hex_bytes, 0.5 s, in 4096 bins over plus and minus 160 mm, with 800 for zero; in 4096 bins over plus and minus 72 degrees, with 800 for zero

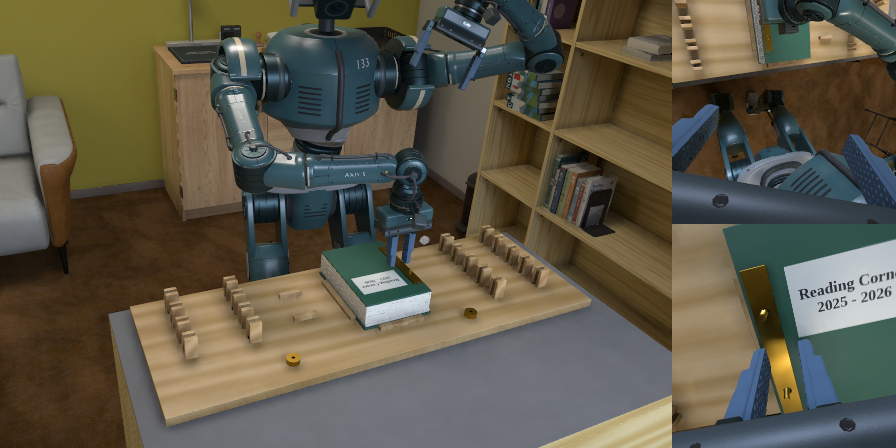R 176 689 1126, 0 100 0, -90 0 -43, 26. L 239 341 1311, -36 90 -24, -92 -38 -9, 110. Base. Camera 1609, 3 48 88, 100 -6 0

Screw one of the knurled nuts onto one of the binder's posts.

A20C486F88057FF49CA2C800800800800800800000800800800
